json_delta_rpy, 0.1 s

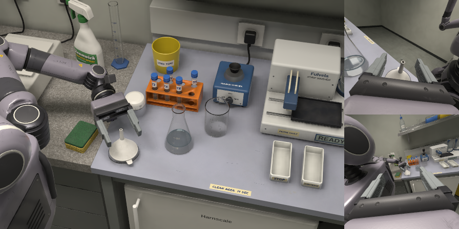R 296 -67 355, -17 98 -10, 98 16 -9, 94. L 215 411 87, 63 -74 -25, -76 -65 0, 77. Camera 580 -441 1102, -18 68 -71, 97 24 -2

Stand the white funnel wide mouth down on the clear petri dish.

{"left": {"position": {"x": -2.7, "y": 2.7, "z": 21.1}, "rotation": {"roll": 0.1, "pitch": 0.0, "yaw": -0.1}, "grip": 0.94}}
